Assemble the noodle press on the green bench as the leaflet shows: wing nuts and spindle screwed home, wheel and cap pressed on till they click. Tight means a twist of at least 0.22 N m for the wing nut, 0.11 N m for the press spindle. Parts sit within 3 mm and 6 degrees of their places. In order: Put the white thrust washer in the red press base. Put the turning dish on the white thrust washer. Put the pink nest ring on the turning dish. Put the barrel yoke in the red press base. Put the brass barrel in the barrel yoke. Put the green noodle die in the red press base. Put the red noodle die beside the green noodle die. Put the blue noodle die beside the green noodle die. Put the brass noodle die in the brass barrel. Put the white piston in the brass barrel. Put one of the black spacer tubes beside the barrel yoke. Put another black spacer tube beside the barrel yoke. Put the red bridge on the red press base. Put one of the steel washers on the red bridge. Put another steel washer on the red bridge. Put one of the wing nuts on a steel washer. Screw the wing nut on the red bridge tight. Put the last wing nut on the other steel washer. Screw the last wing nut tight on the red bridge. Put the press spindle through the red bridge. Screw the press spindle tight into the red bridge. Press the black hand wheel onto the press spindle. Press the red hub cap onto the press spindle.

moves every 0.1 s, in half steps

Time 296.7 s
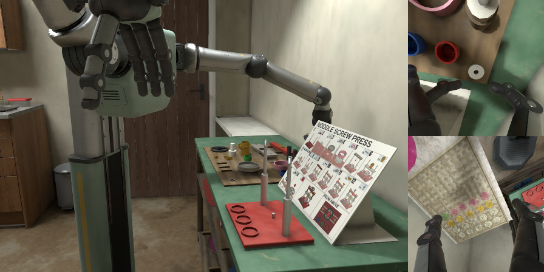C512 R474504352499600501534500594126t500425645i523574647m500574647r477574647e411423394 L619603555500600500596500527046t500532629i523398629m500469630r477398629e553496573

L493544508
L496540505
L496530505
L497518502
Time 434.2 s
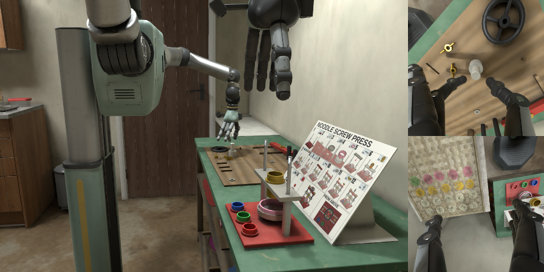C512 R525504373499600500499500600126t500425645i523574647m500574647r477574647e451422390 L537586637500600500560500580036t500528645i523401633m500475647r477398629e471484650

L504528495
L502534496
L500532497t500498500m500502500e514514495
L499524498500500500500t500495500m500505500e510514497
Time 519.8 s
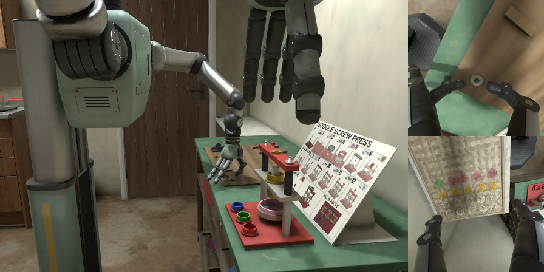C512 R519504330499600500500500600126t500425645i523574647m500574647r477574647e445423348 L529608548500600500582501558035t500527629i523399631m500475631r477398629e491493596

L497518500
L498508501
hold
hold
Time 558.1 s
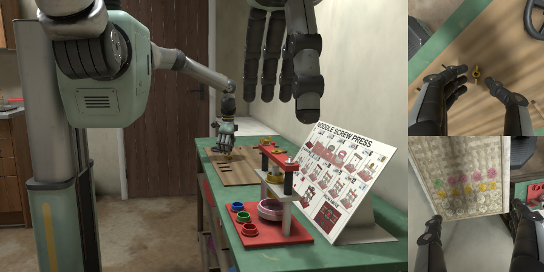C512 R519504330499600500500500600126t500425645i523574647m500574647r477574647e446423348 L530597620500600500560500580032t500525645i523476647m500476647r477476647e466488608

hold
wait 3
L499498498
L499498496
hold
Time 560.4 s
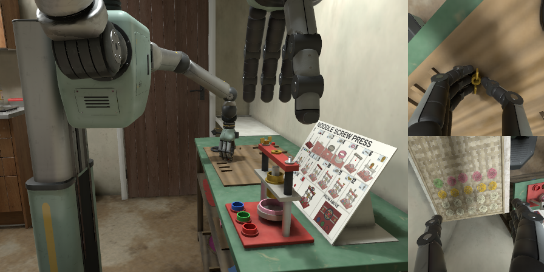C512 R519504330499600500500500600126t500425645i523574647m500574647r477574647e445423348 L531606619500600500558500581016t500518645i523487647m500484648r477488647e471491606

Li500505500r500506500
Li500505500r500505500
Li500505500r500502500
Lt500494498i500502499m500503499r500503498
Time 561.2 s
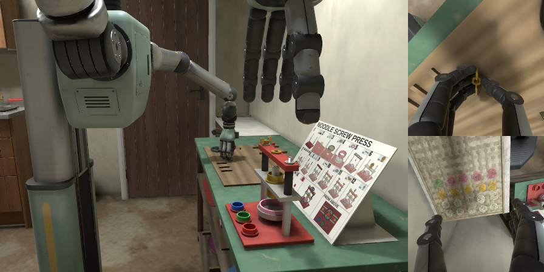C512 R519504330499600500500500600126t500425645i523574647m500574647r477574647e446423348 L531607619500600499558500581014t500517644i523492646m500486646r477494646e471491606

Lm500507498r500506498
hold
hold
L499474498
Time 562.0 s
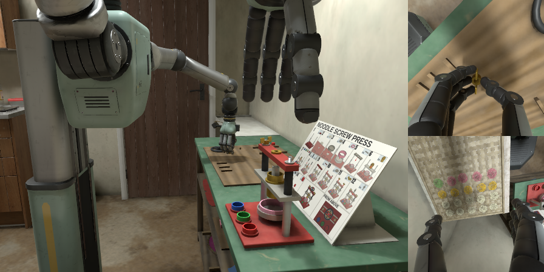C512 R519504330499600500500500600126t500425645i523574647m500574647r477574647e445423348 L532597616500600500558500581014t500517644i523492646m500485646r477494647e466488608

L505478456
L501490474
hold
hold
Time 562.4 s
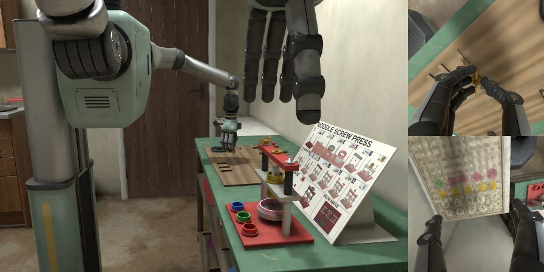C512 R519504330499600500500500600126t500425645i523574647m500574647r477574647e446423348 L532593608500600500558500581014t500517644i523492646m500485646r477494647e466488608

hold
L499498498 B500500499
B501504491
B503510475
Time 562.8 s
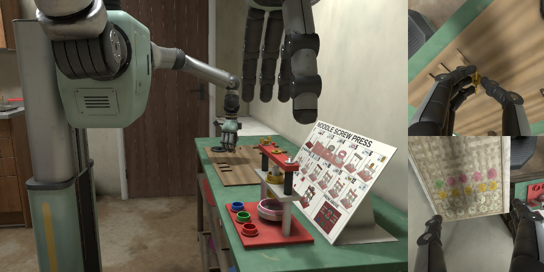C512 R518504330499600500500500600126t500425645i523574647m500574647r477574647e444423348 L533593608500600500558500581014t500517644i523492646m500485646r477494647e468488608

B505516458
B507520446
B509523439
B509524436
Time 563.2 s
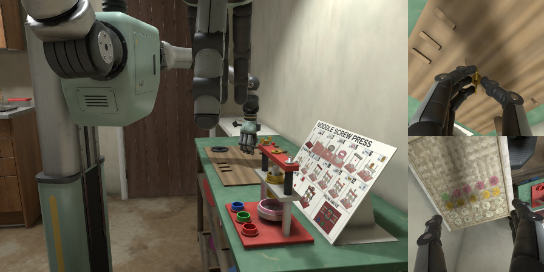C512 R498504325499600500516500599126t500425645i523574647m500574647r477574647e429423355 L558593597500600500571500571014t500517644i523492646m500485646r477494647e493488608

B509523438
B507520446
B505515458
B503509474
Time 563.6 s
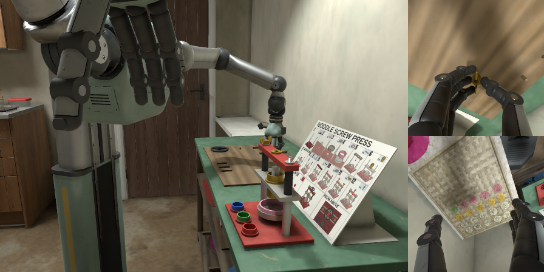C512 R478504324499600500532500595126t500425645i523574647m500574647r477574647e414423364 L581593582500600500581501558014t500517644i523492646m500485646r477494647e519488603

hold
hold
hold
hold
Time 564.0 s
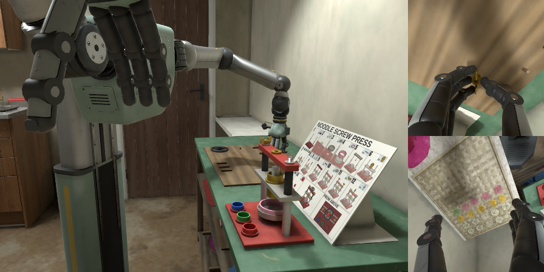C512 R475504323499600501534500594126t500425645i523574647m500574647r477574647e413423365 L583593580500600500582500557014t500517644i523492646m500485646r477494647e521488603

hold
L497484482
L493468458
L488450431
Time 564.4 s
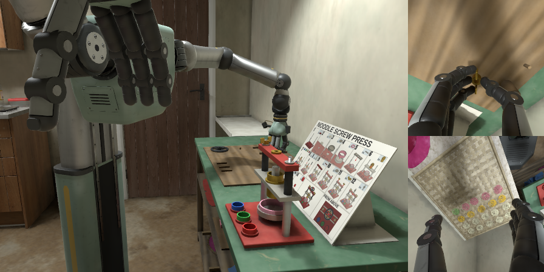C512 R476504324499600500534500594126t500425645i523574647m500574647r477574647e413423365 L583590576500600499582500557014t500517644i523492646m500485646r477494647e521487602

L485438414500498500500
L485430404500496500500
L485432401501494502500
L486432398501494502500e538466467
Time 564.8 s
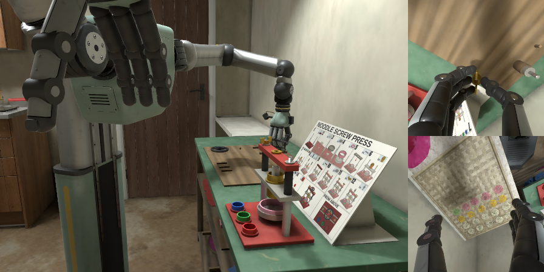C512 R475504323499600501534500594126t500425645i523574647m500574647r477574647e413423365 L580575556500600500581500559014t500517644i523492646m500485646r477494647e525483599

L484434399500494500500e540450457
L483434398500492500500e542438449
L479438396498490501500e540434443
L479442396498490501500e539442436
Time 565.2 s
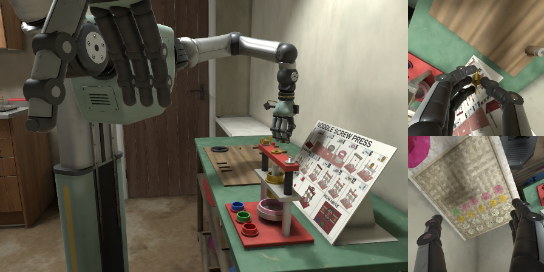C512 R476504323499600501534500594126t500425645i523574647m500574647r477574647e413423365 L576562533501600500577500564014t500517644i523492646m500485646r477494647e533471589

L479444393500490500500e539438426
L479450393500488500500e536444421
L477456390498488501500e531444414
L473462388498490501500e527448410
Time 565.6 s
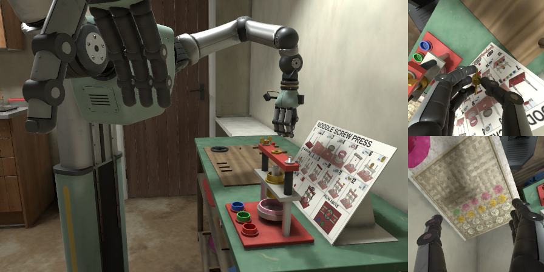C512 R476504323499600501534500594126t500425645i523574647m500574647r477574647e413423365 L572551509500600500571500570014t500517644i523492646m500485646r477494647e541458572

L473464388500490500500e526460408
L473472388500490500500e526476405
L472478386498490501500t500489496m500508497r500507497e521482402
L469484386497492500500e516486398
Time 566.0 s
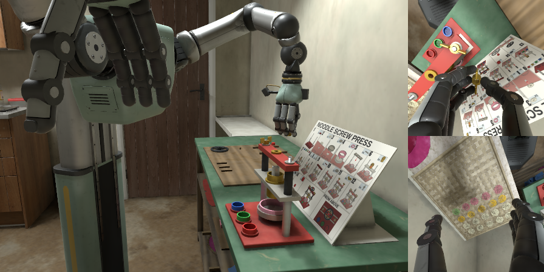C512 R475504323499600501534500594126t500425645i523574647m500574647r477574647e413423365 L566545483500600501566500575014t500517644i523492646m500485646r477494647e546451551

L468486384499494498500e504476392
L467488387500494500500e496476388
L467492387500494500500e495490391
L469496396e494502402
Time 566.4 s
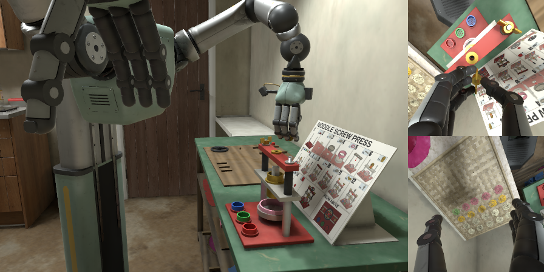C512 R475504323499600501534500594126t500425645i523574647m500574647r477574647e413423365 L558543457500600501562499578014t500517644i523492646m500486646r477494647e546447527

L473500408e490506413
L479502426497500500500
L482502443
L486506465
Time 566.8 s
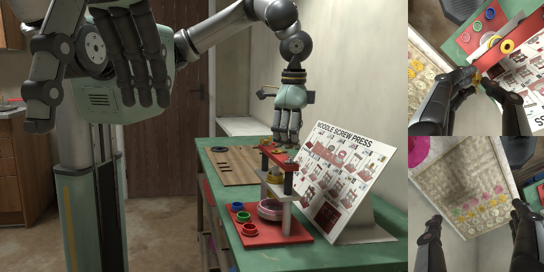C512 R475504323499600501534500594126t500425645i523574647m500574647r477574647e413423365 L553543439500600500562500579014t500517644i523492646m500486646r477494647e543448511

L492506483
L498504494
hold
hold
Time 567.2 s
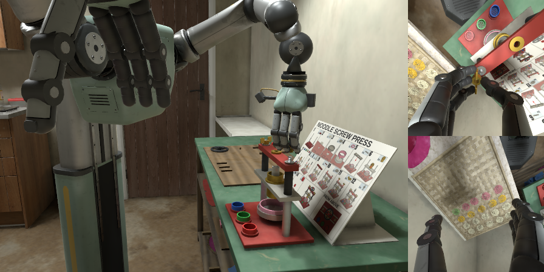C512 R475504323499600501534500594126t500425645i523574647m500574647r477574647e413423365 L553545437500600500562500579014t500517644i523492646m500486646r477494647e543450508

hold
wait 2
L498498504
L498498507
hold
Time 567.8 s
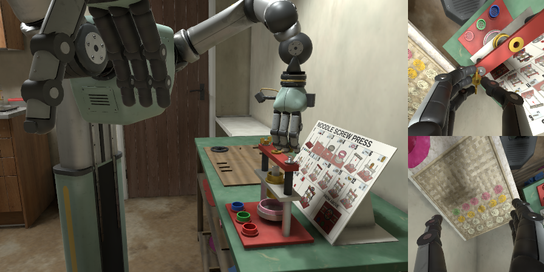C512 R475504323499600501534500594126t500425645i523574647m500574647r477574647e413423365 L553545437500600500562500579014t500517644i523492646m500486646r477494647e543450508

hold
hold
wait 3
L503504508495500504500
L508510514490500507500
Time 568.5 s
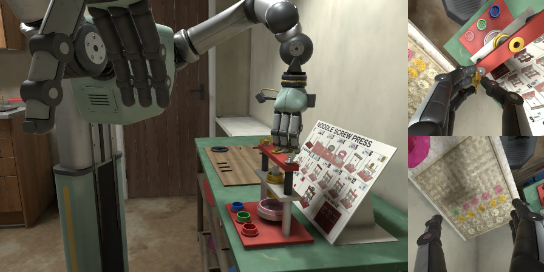C512 R475504323499600501534500594126t500425645i523574647m500574647r477574647e413423365 L553545438498600498562503579014t500517644i523492646m500486646r477494647e544450510

L509512518489500508500
L508512517489500508500
L504510509
L501510504
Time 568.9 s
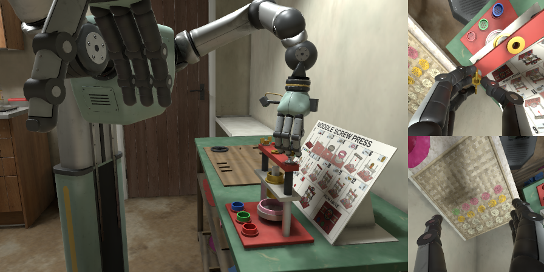C512 R476504323499600501534500594126t500425645i523574647m500574647r477574647e413423365 L555548440493599492561511578014t500517644i523492646m500486646r477494647e548454517

L497506500
L494502499
L494502499
L497500500502500499500
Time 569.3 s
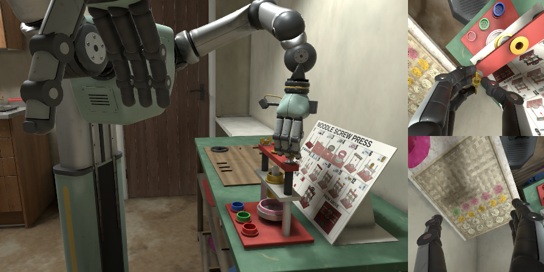C512 R475504323499600501534500594126t500425645i523574647m500574647r477574647e413423365 L554549439494599492562510578014t500517645i523492646m500486646r477494647e548454516

L497502500508500494500
L496502501513500490500
L497500502510500493500
hold
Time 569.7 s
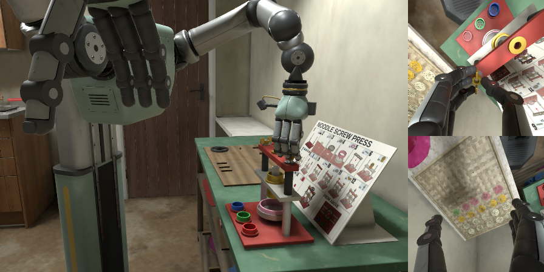C512 R475504323499600501534500594126t500425645i523574647m500574647r477574647e413423365 L554550439498600499562502579014t500518645i523492646m500486646r477494647e546453511

hold
hold
hold
L498504501
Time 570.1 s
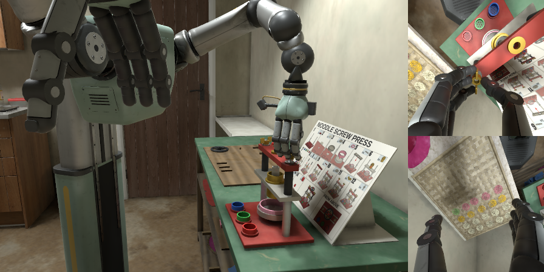C512 R475504323499600501534500594126t500425645i523574647m500574647r477574647e413423365 L554550439498600499562502579014t500517645i523492646m500486646r477494647e546453511

L498508501500506500500
L497506502500534497500
L497500502500566497500t500491497i500504499m500506498r500505498e486480485
L497500502500580497500t500497499i500502499m500502499r500501499
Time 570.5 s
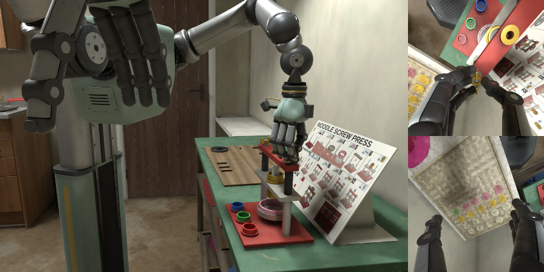C512 R475504323499600501534500594126t500425645i523574647m500574647r477574647e413423365 L554551439499600500580501560014t500518645i523492646m500486646r477495646e545451509

L498500504500576497500t500501500i500501500m500499500r500499500
L500500503500546500500i500500499r500498500
L500500503500516500500i500499499m500499500
Lt500500499m500498500r500498500
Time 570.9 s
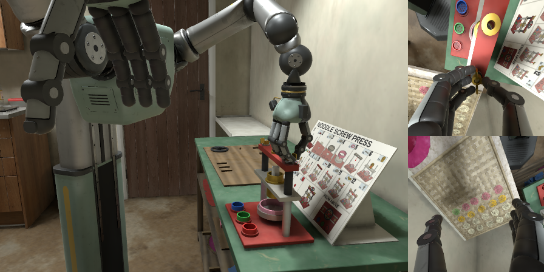C512 R475504323499600501534500594126t500425645i523574647m500574647r477574647e413423365 L554551439500600500596500527017t500519645i523490646m500485646r477493646e543449508

L500498503500500500500t500503499i500497500m500496500r500496500
Lt500507499i500491500m500493500r500491500
Lt500511500i500483500m500491500r500485500
Lt500512500i500484500m500489500r500482500
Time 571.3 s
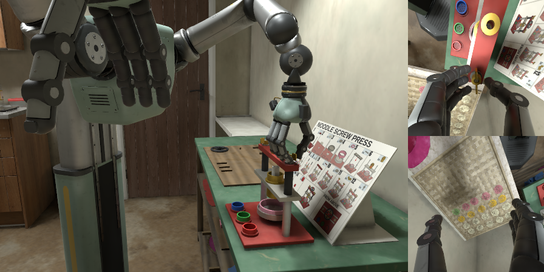C512 R475504323499600501534500594126t500425645i523574647m500574647r477574647e413423365 L554551439500600500596500527032t500527644i523479646m500477646r477483646e543449508

Lt500508501r500486501
Lm500496500r500491500
Lt500501500r500496500
Lt500499500
hold
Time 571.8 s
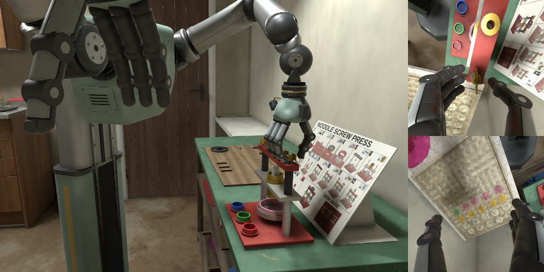C512 R475504323499600501534500594126t500425645i523574647m500574647r477574647e413423365 L554551439500600500596500527043t500532645i523471646m500471646r477471647e543449508

hold
L490496490
L482494476
L477496470
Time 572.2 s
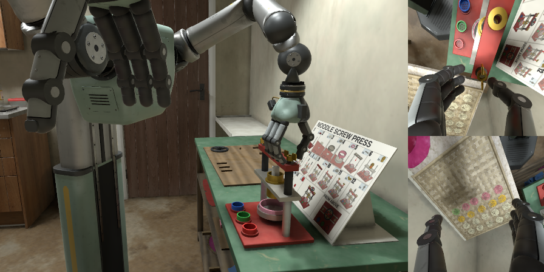C512 R475504323499600501534500594126t500425645i523574647m500574647r477574647e413423365 L552551437500600500596500528043t500531645i523471646m500471646r477471647e542449506

L474498472
L465498484e490496480
L458498497t500498500
L461498514
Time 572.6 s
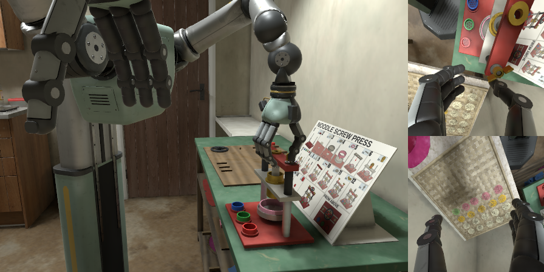C512 R476504323499600501534500594126t500425645i523574647m500574647r477574647e413423365 L545551433500600500596500527045t500534645i523471646m500471646r477471647e540448502

L467498530t500496499
L482500539
L498500544t500496499
L516500541t500498500
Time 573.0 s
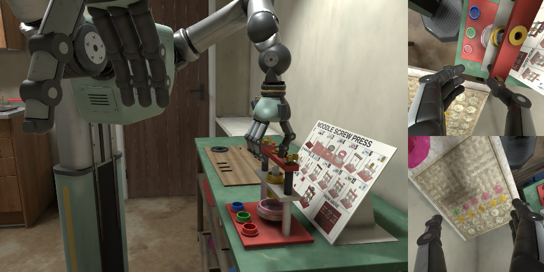C512 R475504323499600501534500594126t500425645i523574647m500574647r477574647e413423365 L542551440500600500596500527040t500528644i523471646m500471646r477471647e542447508

L530500533
L536500518t500501501
L538500501t500503501
L535500484t500504501
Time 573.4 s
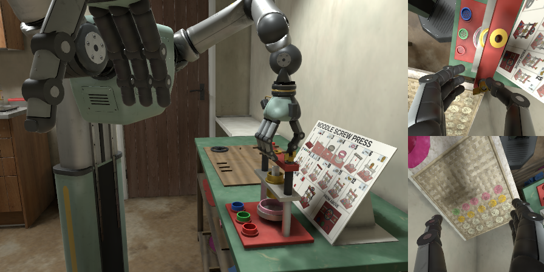C512 R475504323499600501534500594126t500425645i523574647m500574647r477574647e413423365 L550551442500600500596500528039t500527644i523471646m500471646r477471647e543448511

L526500471t500505501
L508498464
L491498462t500504501e487502462
L476498468e486498468
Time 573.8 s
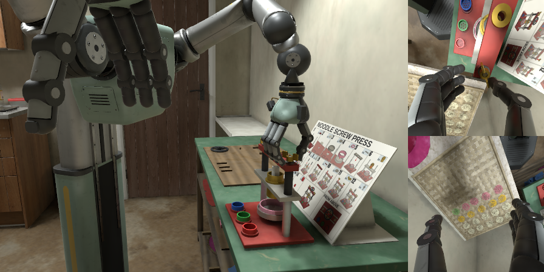C512 R476504323499600501534500594126t500425645i523574647m500574647r477574647e413423365 L551551434500600500596500528044t500533646i523471646m500471646r477471647e542449504

L464498479
L460498497
L460498513t500497499
L468500527t500496499
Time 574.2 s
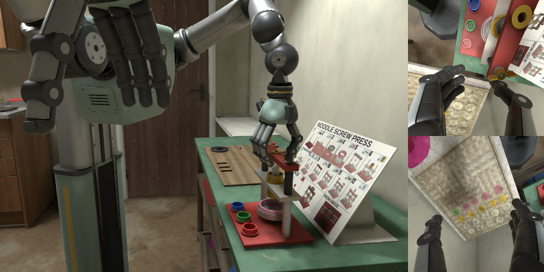C512 R475504323499600501534500594126t500425645i523574647m500574647r477574647e413423365 L544551433500600500596500527046t500535646i523471646m500471646r477471647e541448503

L477500540t500495499
L495500546t500495499
L512500546
L528500534
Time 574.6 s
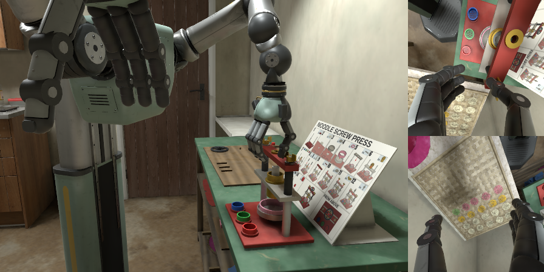C512 R475504323499600501534500594126t500425645i523574647m500574647r477574647e413423365 L543551441500600500596500527039t500528644i523471646m500471646r477471647e543448510

L538500521
L540500503t500502500
L535500486t500503500
L524500472t500504500
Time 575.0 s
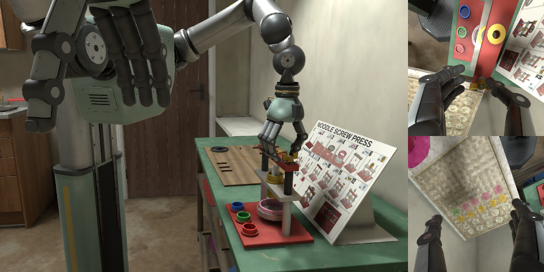C512 R476504323499600501534500594126t500425645i523574647m500574647r477574647e413423365 L551551441500600500596500528039t500528644i523471646m500471646r477471647e543449510

L511498464t500504501
L495498464t500504501e487502462
L479498466t500503501
L466498478
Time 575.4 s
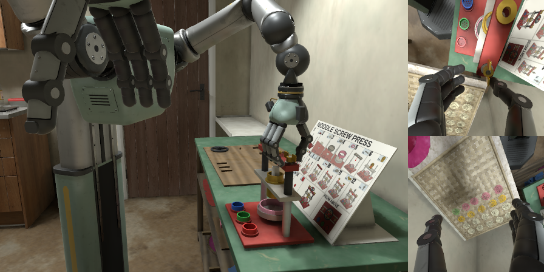C512 R476504323499600501534500594126t500425645i523574647m500574647r477574647e413423365 L550551433500600500596500528045t500534645i523471646m500471646r477471647e541449503

L458500494t500499500
L460500513
L465498526t500496499
L479498538t500495499
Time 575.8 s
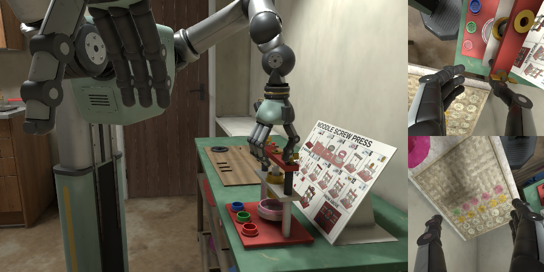C512 R475504323499600501534500594126t500425645i523574647m500574647r477574647e413423366 L542551435500600500596500527045t500533645i523471646m500471646r477471647e541449504

L494500545
L511500544t500497500
L525500536t500499500
L537500522
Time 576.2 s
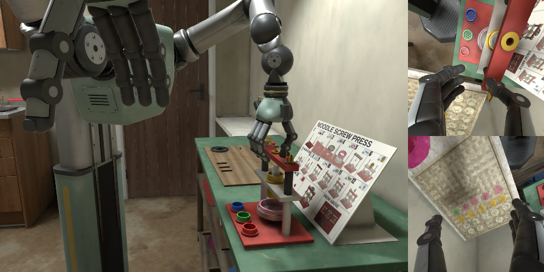C512 R475504323499600501534500594126t500425645i523574647m500574647r477574647e413423366 L545551443500600500596500527039t500528644i523471646m500471646r477471647e544448511

L539500506e500500500
L531500492t500503501e498500487
L521500484t500504501
L512500486
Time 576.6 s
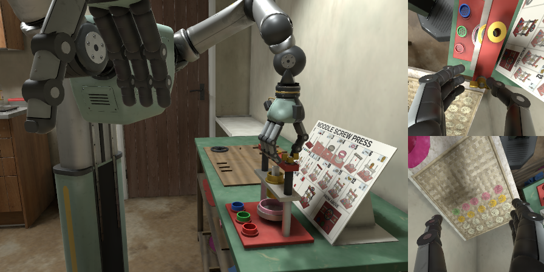C512 R475504323499600501534500594126t500425645i523574647m500574647r477574647e413423365 L551552440500600500596500528040t500529645i523471646m500471646r477471647e543449510

L507498490t500504501
hold
Lt500503500
L498498501
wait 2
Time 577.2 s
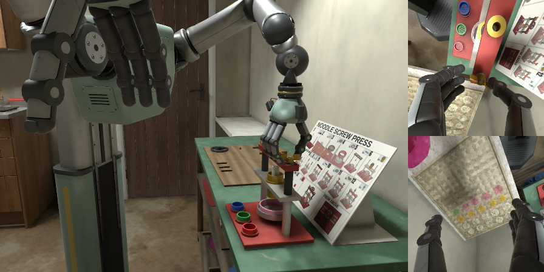C512 R475504323499600501534500594126t500425645i523574647m500574647r477574647e413423365 L552551439500600500596500528044t500533645i523471646m500471646r477471647e543449508

Lt500499500
L500498503500510500500t500496500i500502501m500503501r500503500
L502498503500524500500t500495500i500504501m500504501r500505500
L505498504498534501500t500494500i500504500m500505500r500505500
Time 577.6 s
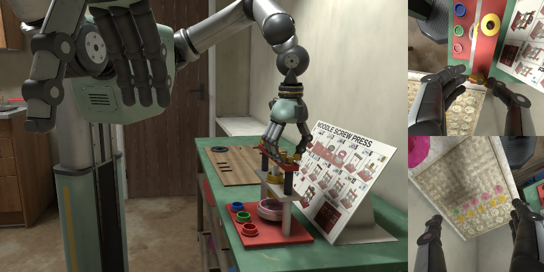C512 R475504323499600501534500594126t500425645i523574647m500574647r477574647e413423365 L552551439500600500599500516039t500530645i523473647m500474647r477474647e543448508

L505498504498538501500t500494500i500505500m500506500r500505500
L505498504499540498500t500494500i500505500r500504500
L504498502499540498500t500497499i500502500m500502500r500501500
L503498500500544500500t500493498i500504499m500504499r500504499e490488490
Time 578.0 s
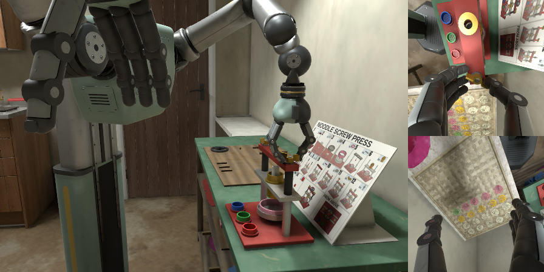C512 R475504323499600501534500594126t500425645i523574647m500574647r477574647e413423365 L554552440500600500599500486029t500524645i523478647m500478647r477478647e542447508

L501498502500554500500t500489496i500506498m500506498r500506498
L500498503500562500500t500490497r500506499
L497498502500564500500t500501501i500499501m500498501r500499501
L497498502500564500500m500497501
